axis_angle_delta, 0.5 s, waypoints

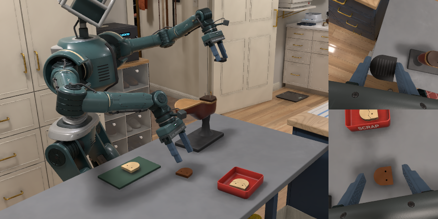R 511 -309 83, 47 -13 -87, -27 -96 -1, 74. L 578 253 299, 43 -20 -88, -42 -91 0, 48. Base. Camera 753 -1478 687, -24 91 -34, 97 24 -3

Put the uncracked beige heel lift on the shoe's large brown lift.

right position: -5.8 1.1 0.0; rotation: -0.06 0.43 0.90 1.2
left position: 0.0 0.0 0.1; gripper: 3.8
base: 0.0 0.0 0.0
